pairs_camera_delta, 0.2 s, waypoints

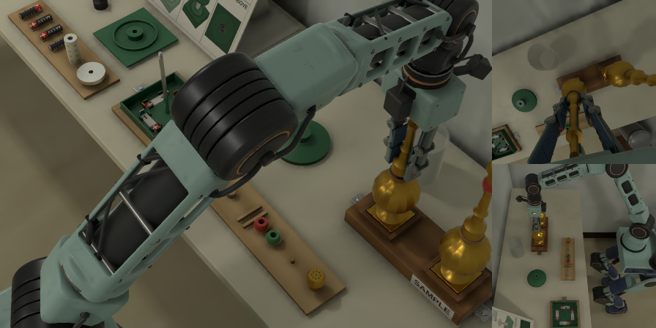R 234 -8 1154, 0 61 79, 55 66 -52, 30. Base. Camera 1087, 0 -61 -79

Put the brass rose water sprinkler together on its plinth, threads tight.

position x=+0 y=+2 z=+2 rotation rx=-0.5 ry=-0.3 rz=+0.3 grip=-30 | base forward=+0 left=+0 turn_left=+0.0
